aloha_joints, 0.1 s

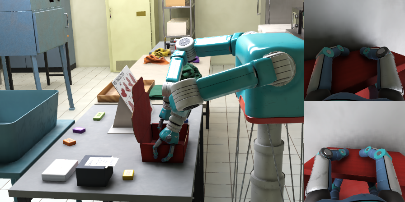R joints 82 36 -101 97 76 -63 -48, 440 -131 37, 11 -5 -99, -66 75 -11, 36, tips 0 -24 122, 22 0 121, 0 26 122, -23 0 121. L joints 76 30 -99 100 47 -73 -40, 457 107 23, 42 11 -90, 68 62 39, 33, tips 0 24 122, 23 0 121, 0 -23 121, -24 0 121. Torso joints 486. Base. Camera 333 1661 714, 9 -96 -28, -100 -8 -4
[1.327, 0.518, -1.728, 1.752, 0.824, -1.268, -0.696, 0.26, 0.000, 0.024, 0.122, 0.023, 0.000, 0.121, 0.000, -0.023, 0.121, -0.024, 0.000, 0.121, 1.432, 0.627, -1.756, 1.698, 1.321, -1.094, -0.844, 0.28, 0.000, -0.024, 0.122, 0.022, 0.000, 0.121, 0.000, 0.026, 0.122, -0.023, 0.000, 0.121, 0.486, 0.000, 0.000, 0.000]

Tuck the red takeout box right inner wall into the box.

[1.306, 0.513, -1.748, 1.749, 0.765, -1.258, -0.664, 0.26, 0.000, 0.024, 0.122, 0.022, 0.000, 0.121, 0.000, -0.023, 0.121, -0.023, 0.000, 0.121, 1.444, 0.615, -1.784, 1.742, 1.203, -1.106, -0.740, 0.00, 0.000, 0.003, 0.104, -0.014, 0.000, 0.093, 0.000, -0.013, 0.095, 0.013, 0.000, 0.095, 0.485, 0.000, 0.000, 0.000]
